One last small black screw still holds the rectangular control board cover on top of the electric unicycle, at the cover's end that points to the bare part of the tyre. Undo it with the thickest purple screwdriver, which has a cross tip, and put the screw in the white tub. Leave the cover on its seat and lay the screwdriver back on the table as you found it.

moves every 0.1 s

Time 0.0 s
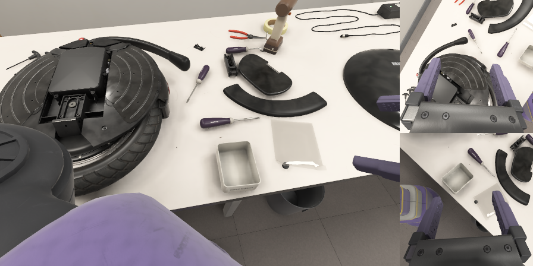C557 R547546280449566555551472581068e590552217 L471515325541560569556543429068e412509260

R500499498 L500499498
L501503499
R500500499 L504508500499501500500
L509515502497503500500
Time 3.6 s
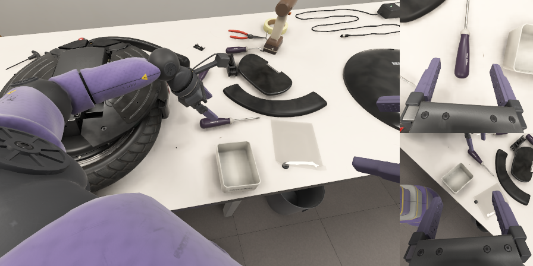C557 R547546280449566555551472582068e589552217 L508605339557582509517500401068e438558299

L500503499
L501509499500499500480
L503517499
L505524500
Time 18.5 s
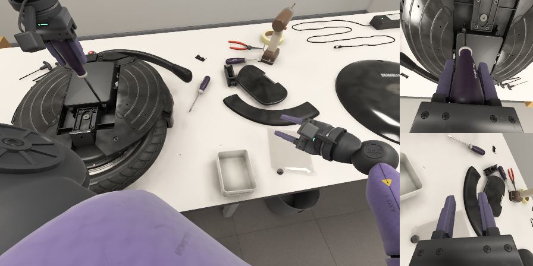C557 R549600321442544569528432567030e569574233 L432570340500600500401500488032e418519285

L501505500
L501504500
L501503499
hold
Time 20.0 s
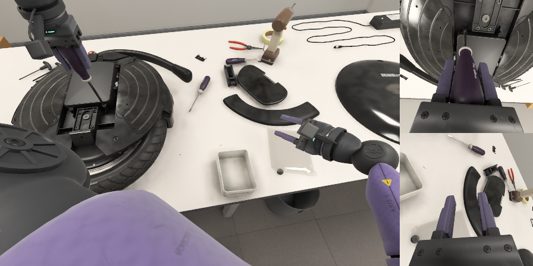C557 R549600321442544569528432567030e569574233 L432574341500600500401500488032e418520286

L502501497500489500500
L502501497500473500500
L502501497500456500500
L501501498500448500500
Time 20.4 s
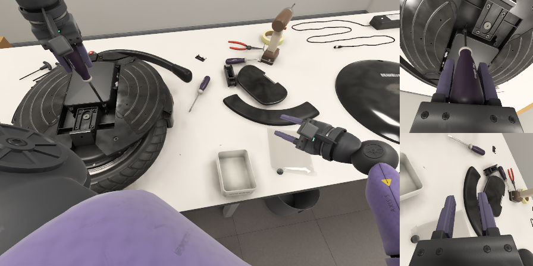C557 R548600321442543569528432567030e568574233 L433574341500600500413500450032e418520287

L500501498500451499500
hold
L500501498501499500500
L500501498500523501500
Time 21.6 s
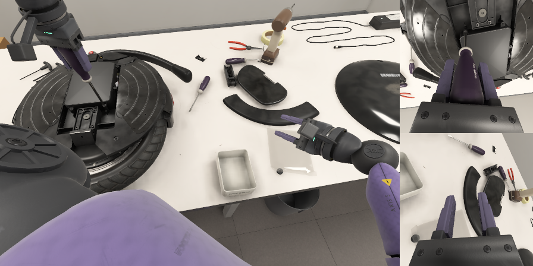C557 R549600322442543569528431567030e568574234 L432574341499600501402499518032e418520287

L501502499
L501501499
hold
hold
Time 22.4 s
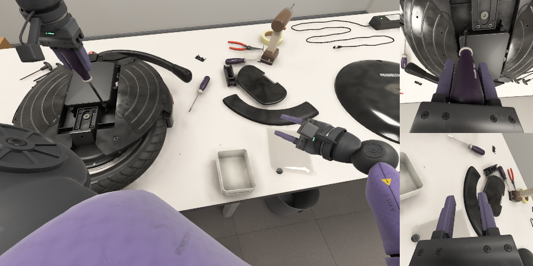C557 R548600322442543569528431567030e568574234 L432574341499600501400499498032e417520287

L500510500499451499500e501505503
L499509499499449499500
L499510499499449499500
L498510499499448500500
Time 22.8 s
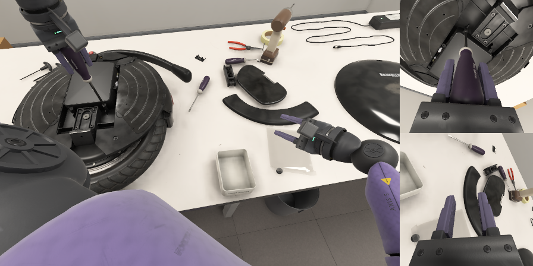C557 R548600322442543569528432567030e568574234 L433574341500600501429501430032e417520287

L498509499499448500500
L498509499499448500500
L498509499499448500500
L498509498499448500500
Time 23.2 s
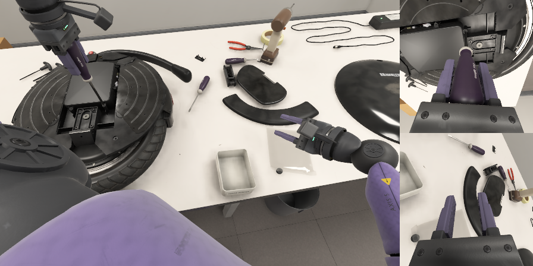C557 R548600322442543569528432567030e568574234 L433574342501600501498501400032e418519287

L498509498499447500500
L498510498499447500500
L498510498499448500500
L498510498498448500500e501507505
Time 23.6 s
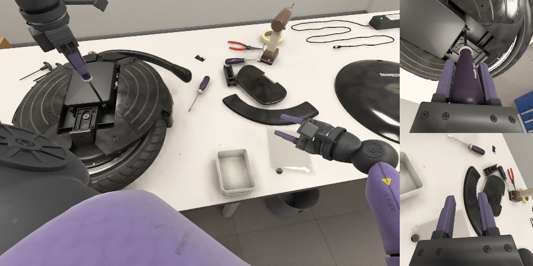C557 R548600322442543569528432567030e568574234 L432574341500600502569501427032e418518287

L498510499498447500500
L498510499499447500500
L498510499499448500500
R498499500 L498510499499448500500
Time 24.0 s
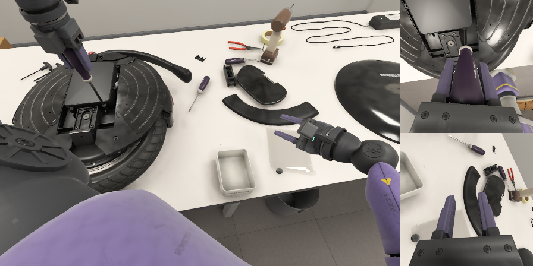C557 R548600322442543569528432567030e568574234 L433574342501600501600499496032e418518287

L498510498498447501500
L498510498498447501500
L497510498498448500500
L497510497498448500500
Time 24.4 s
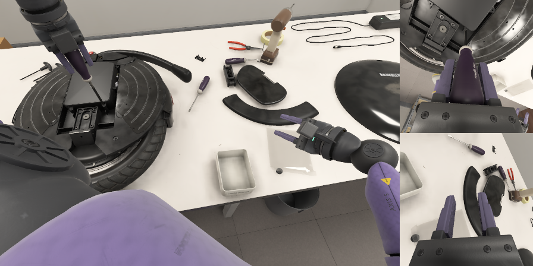C557 R548600322442543569528432567030e568574234 L433574342501600502574498567032e418517287

L498510497498447500500
L498510497498447500500e501505504
L498510497497448500500
L498510497497448500500
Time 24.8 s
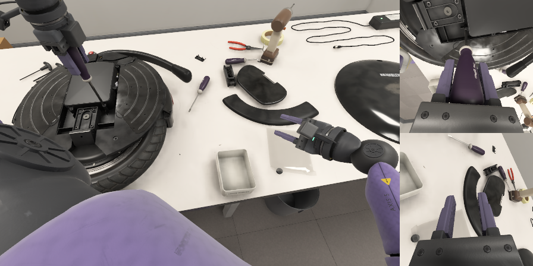C557 R548600322442543569528432567030e568574234 L433574342500600502505498600032e419516287

L498510497497447500500
L498510497498447499500
L499510497498448499500
L499510497498452499500
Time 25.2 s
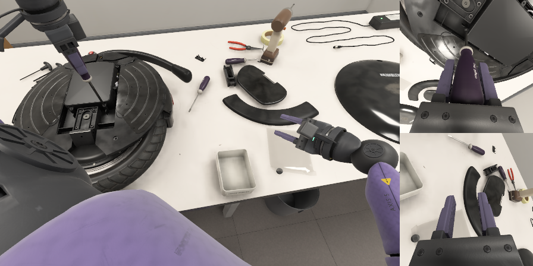C557 R548600322442543569528432567030e568574234 L432574342500600502434498575032e420514288

L499506497498473499500
L499502497498499499500
L499501497498523500500
L500501497499542500500
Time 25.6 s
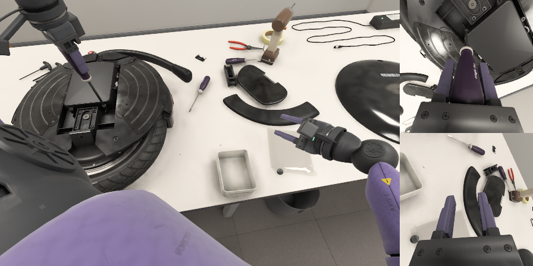C557 R548600322442544569528432567030e568574233 L433574341500600501429500570032e420513287

L500501496499550501500
L500501496499551501500
L500501496499552500500
L500501496499552500500
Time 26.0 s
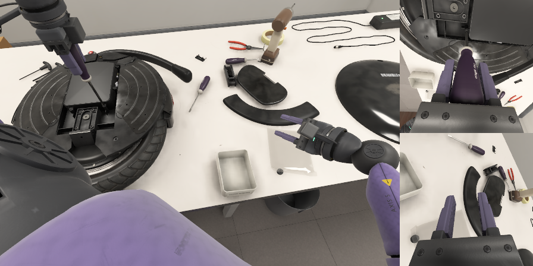C557 R549600321442544569528432567030e568574233 L433574341500600501497499600032e419514286

L500501497499552500500e498511502
L500501497499552500500
L500501497499552500500
L500501496500552500500
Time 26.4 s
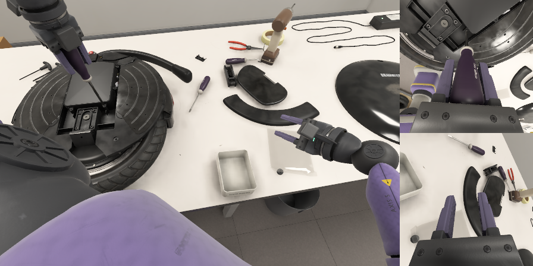C557 R549600321442543569528432567030e569574233 L433574341500600500568500573032e419517286

L500501496500552500500
L500501497499552500500
L500501498499552501500
L500501498500551500500
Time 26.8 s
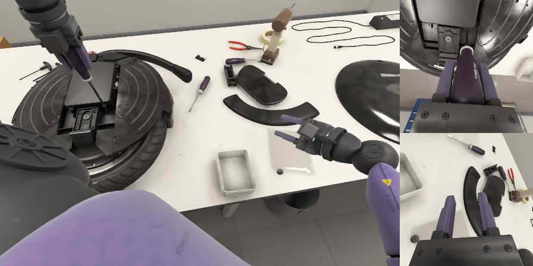C557 R549600321442544569528432567030e568574233 L433574341500600500600500504032e418518286

L500501497500551500500
L500501497500552500500
L500501497499552500500
L501501498499552500500
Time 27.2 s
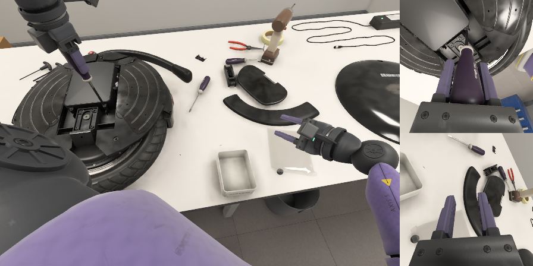C557 R549600321442544569528432567030e568574233 L432574341500600501574501433032e418518286

L501501497499552500500
L501501497499552499500
L501501497499552499500
L501501497499552499500
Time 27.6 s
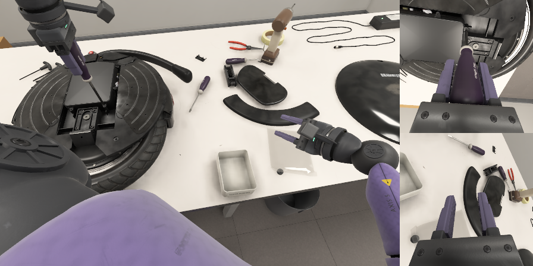C557 R549600321442544569528432567030e569574233 L433574341500600501505501400032e418519286

L501501497499552500500
L501501496498552500500
L500501496498552500500
L500501496498552500500
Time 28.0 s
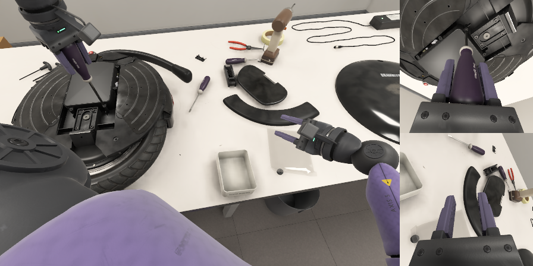C557 R549600321442544569528432567030e568574233 L433574341500600501433501425032e418519286

L500501496499552500500e500510504
L500501496499552500500e500511504
L500501497498551501500e502507505
L500501497498548501500
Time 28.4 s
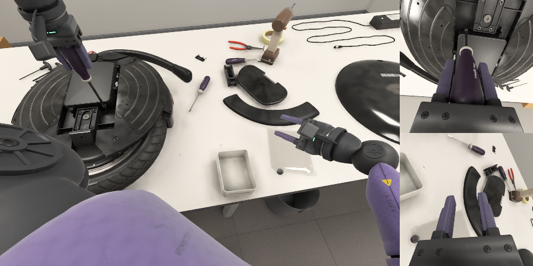C557 R549600321442544569528432567030e569574233 L433574341500600501400500494032e417521286

L500501497499530500500
L500501496499511500500
hold
hold
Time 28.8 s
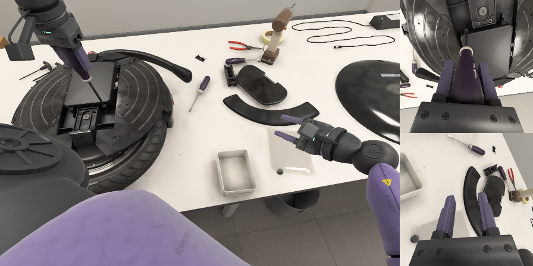C557 R549600321442544569528432567030e568574233 L433574341500600501402500520032e417520286

L500506497499496500500
L500509497499489500500
L500510497499473500500
L500510498498458500500
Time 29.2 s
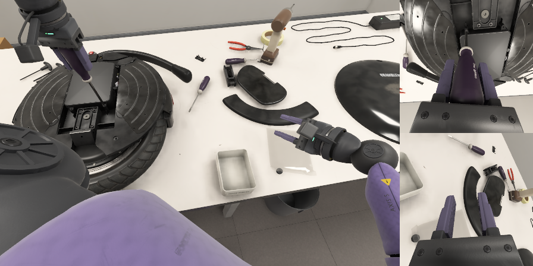C557 R548600322442543569528431567030e568574234 L432574342500600502400500499032e417520287

L499510499497451499500
L499510499498449499500
L499510498498448499500
L499510498499448499500
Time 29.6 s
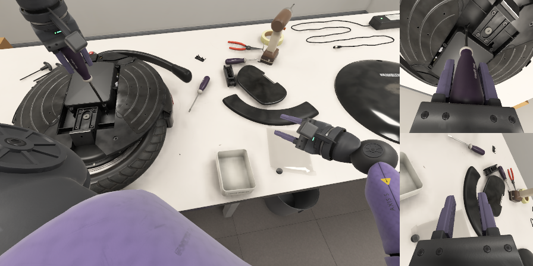C557 R548600322442543569528432567030e568574234 L432574342500600501427501431032e417520287

L499510498498448500500
L499510498498447500500
L498510498498447499500
L498510497498447499500
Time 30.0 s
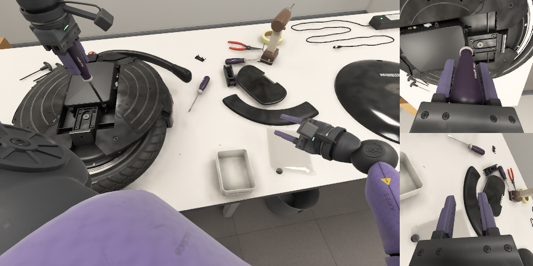C557 R548600322442543569528432567030e568574234 L432574342500600502496502400032e417519287

L498510497498447500500e501505503
L499510497498448500500e500507502
L499510498498447499500
L499510498498447499500
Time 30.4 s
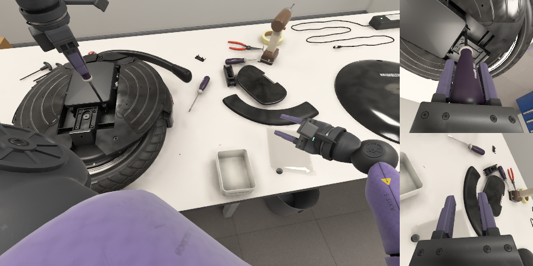C557 R548600322442543569528432567030e568574234 L432574342500600502568501426032e417519287

L499511498498447499500
L499511498498447500500
L499511498498447500500
L498511498499448499500
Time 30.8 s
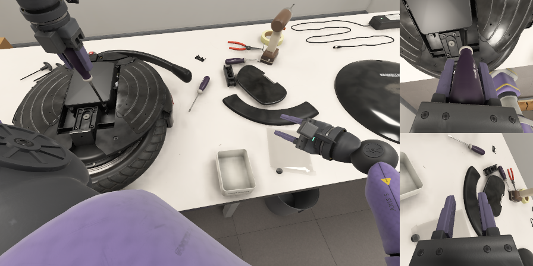C557 R548600322442543569528432567030e568574234 L433574342500600501600500496032e418518288

L498511498499448499500
L498511499498447500500
L498511499497447500500
L498511498498447500500
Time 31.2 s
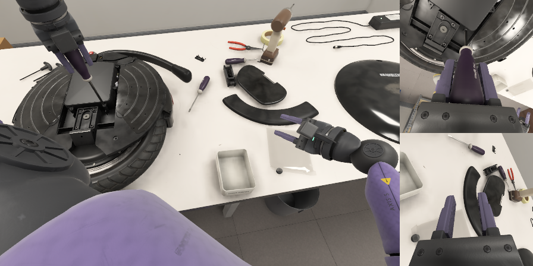C557 R548600322442543569528432567030e568574234 L433574342500600502575499567032e418517288

L498511497498447500500
L498511497498447500500e501505503
L498511497498447500500e501506504
L498511497498447499500
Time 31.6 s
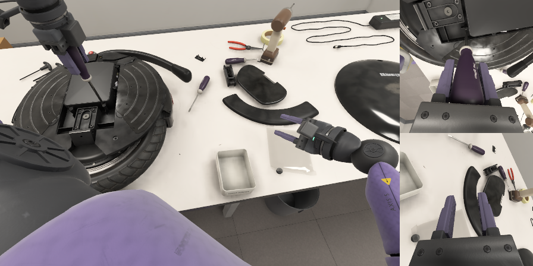C557 R548600322442543569528432567030e568574234 L433573342500600502506498600032e418516287

L498511498497447499500
L498511498497447499500
L498511497498447499500
L499510497498452499500
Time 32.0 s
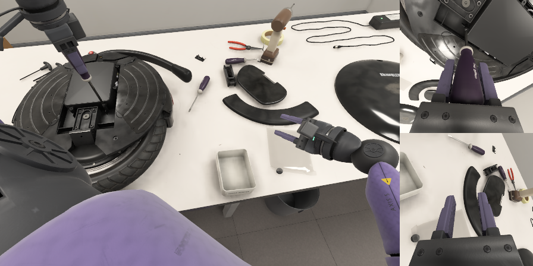C557 R548600322442543569528432567030e568574234 L432573342500600502434498575032e419514287

L499506497497473500500
L499502497497498500500
L499501497498523500500
L499501496499542500500
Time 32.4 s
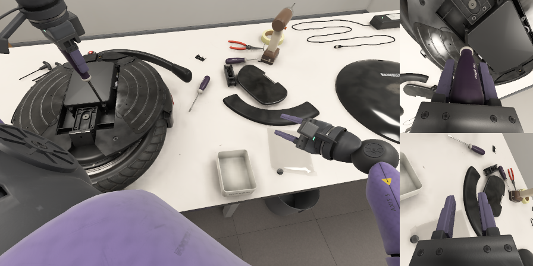C557 R548600322442544569528432567030e568574233 L433573341500600500424500565032e420514287

L500501496500549500500
L500501496500551501500
L500501497499552501500
L500501497499552500500
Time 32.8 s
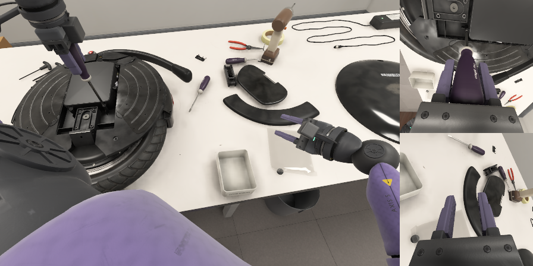C557 R549600321442544569528432567030e569574233 L433573341500600501487499599032e419515286

L500501497499552500500
L500501496499551500500
L500501496499551500500
L500501496499552500500
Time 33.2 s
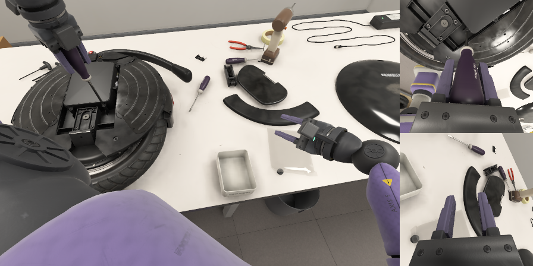C557 R549600321442544569528432567030e569574233 L433573341500600501561499580032e419516286

L500501497499552500500
L500501497499552500500
L500501497500552500500
L500501497500552500500
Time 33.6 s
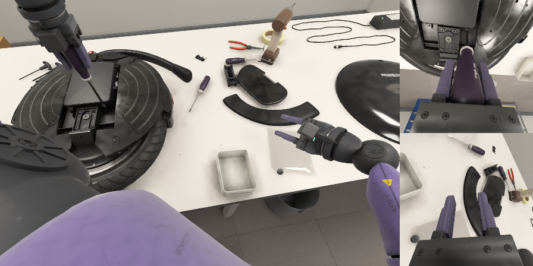C557 R549600321442544569528432567030e569574233 L433573341500600501600500504032e418517286

L500501497499551500500
L500501497499551500500
L501501497499552500500
L501501497499552500500
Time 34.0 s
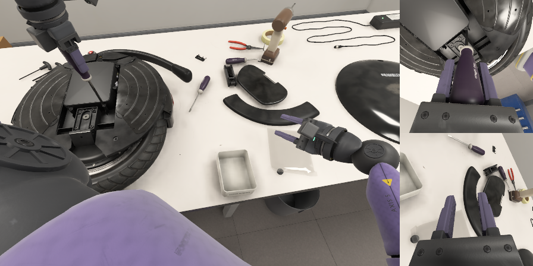C557 R549600321442544569528432567030e569574233 L433573341500600501574501433032e418518286

L501501497499552500500e500509504
L500501497499552499500
L500501496499552499500
L501501496499551500500
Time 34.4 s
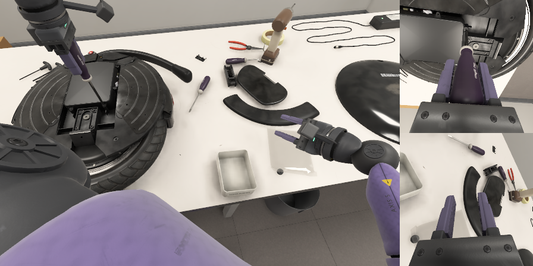C557 R549600321442543569528432567030e569574233 L432573341500600501505501400032e418519286

L501501497498551500500
L501501497498552500500
L500501496498552500500
L500501496499552500500
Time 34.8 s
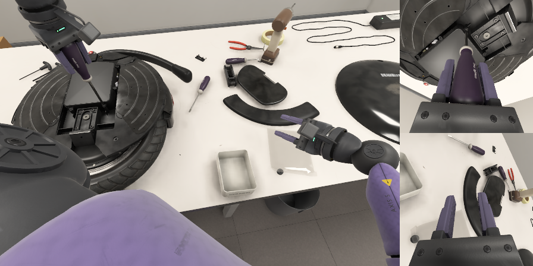C557 R549600321442544569528432567030e569574233 L433573341500600501433501426032e418519286

L500501496499551500500
L500501497498551500500
L500501497498552501500
L500501497499548501500
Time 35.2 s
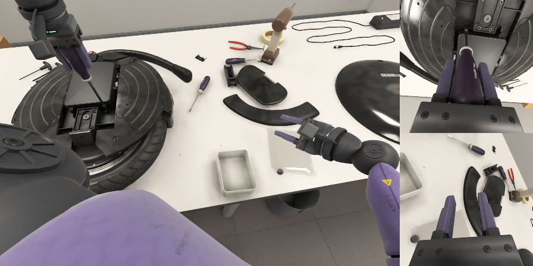C557 R549600321442544569528432567030e569574233 L433573341500600501400500494032e418520286

L500501496499530500500
L500501497499511500500
L500501497
hold
